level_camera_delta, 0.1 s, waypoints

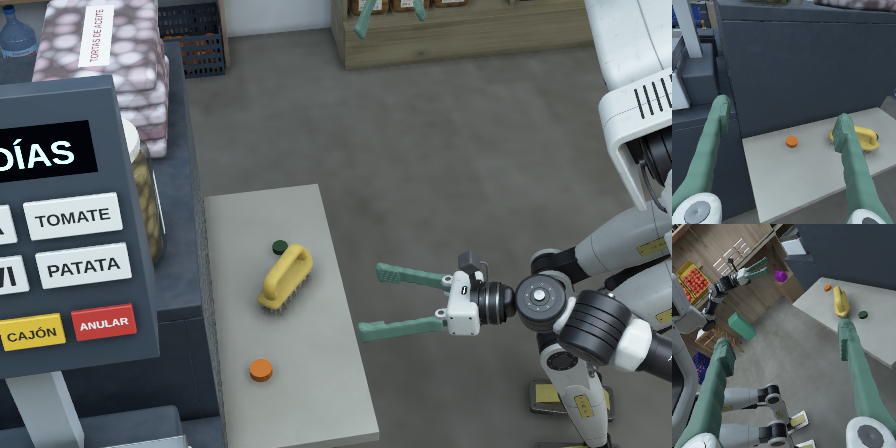R 108 925 1588, -11 26 -96, -88 43 22, 124. L 56 994 878, -96 21 21, 23 10 97, 124. Camera 1292, 0 69 73, 100 0 0

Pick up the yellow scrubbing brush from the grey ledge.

hold
